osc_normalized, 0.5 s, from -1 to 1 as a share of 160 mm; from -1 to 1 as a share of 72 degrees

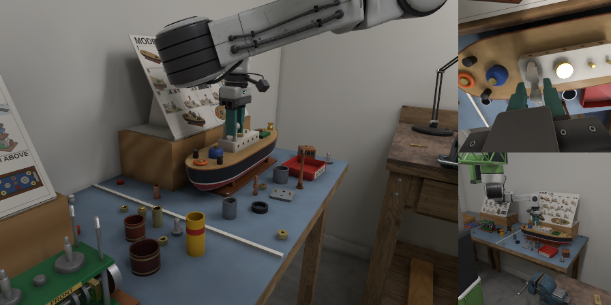R 665 -170 163, 0 0 -100, -22 -98 0, 29. Base. Camera 428 626 376, 29 -90 -32, -95 -31 3

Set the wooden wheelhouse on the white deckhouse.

[-0.005, -0.004, 0.109, 0.000, 0.000, 0.000, 0.38, 0.000, 0.000, 0.000]
